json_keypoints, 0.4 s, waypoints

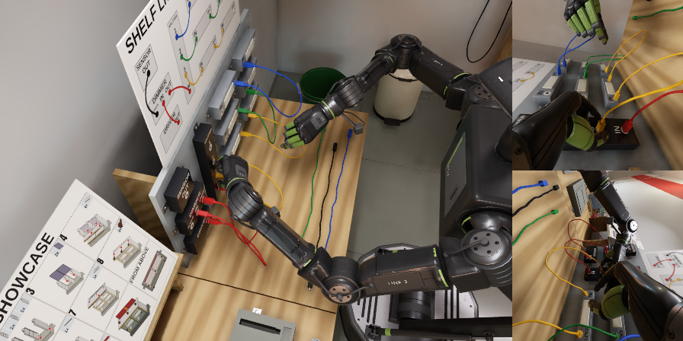R 535 -83 161, 75 6 -66, 13 96 23, 8, tips 15 31 124, 15 63 125, 6 44 74, -10 41 66, -22 39 59. L 678 77 160, 68 -21 -70, 4 97 -25, 14, tips 17 -26 125, 16 -67 125, 7 -44 66, -10 -41 58, -22 -42 53. Base. Camera 364 675 1066, 20 -56 -80, -96 -28 -5
{"right": {"points": [445.8, -89.4, 240.1, 533.6, -95.9, 157.4, 537.2, -69.4, 163.8], "thumb": [14.6, 30.8, 124.3], "index": [15.2, 62.9, 125.3], "middle": [6.4, 43.7, 74.1], "ring": [-9.8, 40.6, 65.7], "little": [-21.6, 39.1, 59.4]}, "left": {"points": [595.7, 101.8, 244.4, 678.2, 93.6, 155.9, 676.8, 60.3, 164.4], "thumb": [16.8, -26.2, 124.6], "index": [15.7, -66.9, 125.3], "middle": [6.8, -44.1, 65.7], "ring": [-10.0, -41.4, 58.2], "little": [-22.1, -41.9, 53.0]}, "base": [0.0, 0.0, 0.000]}

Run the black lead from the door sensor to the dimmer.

{"right": {"points": [445.7, -89.4, 239.9, 533.6, -96.0, 157.3, 537.2, -69.3, 163.7], "thumb": [14.6, 30.9, 124.3], "index": [15.5, 63.6, 125.1], "middle": [6.3, 43.3, 73.8], "ring": [-9.9, 40.6, 65.8], "little": [-21.4, 39.1, 59.5]}, "left": {"points": [594.7, 102.6, 245.4, 677.3, 94.8, 156.9, 675.8, 60.8, 165.5], "thumb": [15.3, -25.9, 124.5], "index": [15.0, -68.0, 125.8], "middle": [6.7, -42.6, 72.8], "ring": [-10.0, -40.4, 63.0], "little": [-21.7, -39.9, 58.3]}, "base": [-0.2, 0.0, 0.000]}
